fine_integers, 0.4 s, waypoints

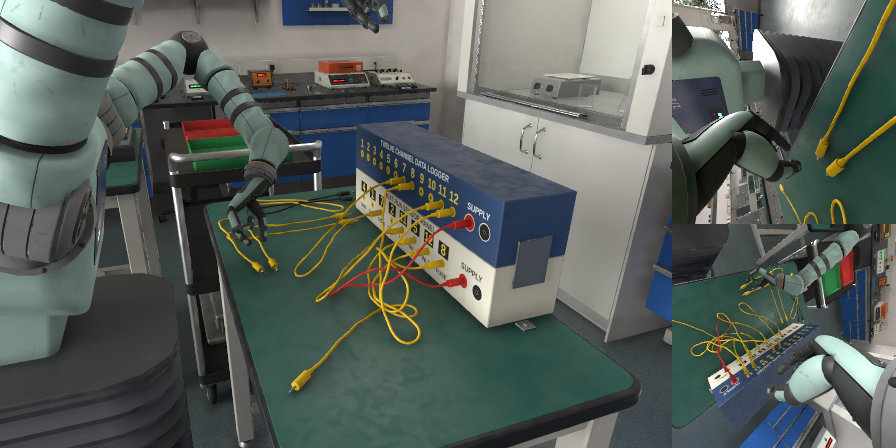R 504 -98 452, 45 -38 -80, 0 90 -43, 9, tips 13 24 104, 13 54 105, 5 37 63. L 359 123 65, 18 -62 -76, 96 27 1, 8, tips 12 -24 104, 13 -54 105, 6 -37 62. Base. Camera 218 -733 458, 31 87 -39, 94 -34 -1
50405,-9799,45172,-1441,26119,-5914,861,1276,2423,10424,1324,5424,10528,499,3664,6267,35917,12346,6472,15261,20050,-5463,841,1232,-2445,10436,1267,-5406,10509,555,-3686,6238,0,0,0

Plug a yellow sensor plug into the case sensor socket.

50369,-9783,45184,-1439,26110,-5916,876,1290,2431,10425,1237,5522,10535,493,3664,6277,35608,12340,920,15541,19947,-5449,824,1227,-2432,10446,1255,-5386,10507,551,-3692,6254,7,2,1
